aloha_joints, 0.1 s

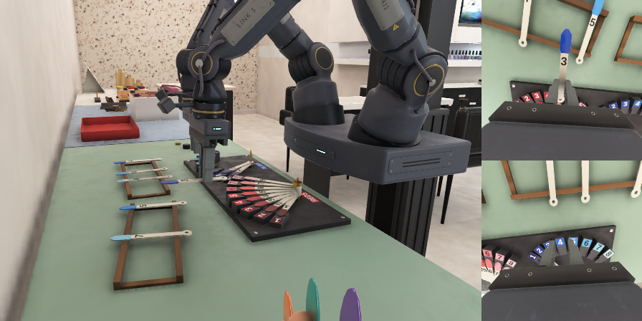R joints -10 44 1 104 -31 41 38, 456 -122 87, 0 1 -100, -3 -100 -1, 24. L joints -4 47 9 97 -40 45 42, 499 123 90, 5 0 -100, 3 -100 0, 12. Torso joints 533. Base. Camera 701 832 330, -35 -90 -27, -93 36 1
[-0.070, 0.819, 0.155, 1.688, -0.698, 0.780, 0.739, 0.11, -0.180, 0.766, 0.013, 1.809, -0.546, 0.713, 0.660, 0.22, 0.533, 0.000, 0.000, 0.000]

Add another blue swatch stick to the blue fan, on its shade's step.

[-0.211, 0.817, 0.127, 1.779, -0.721, 0.730, 0.971, 0.00, -0.069, 0.769, 0.022, 1.722, -0.540, 0.757, 0.529, 0.22, 0.533, 0.000, 0.000, 0.000]
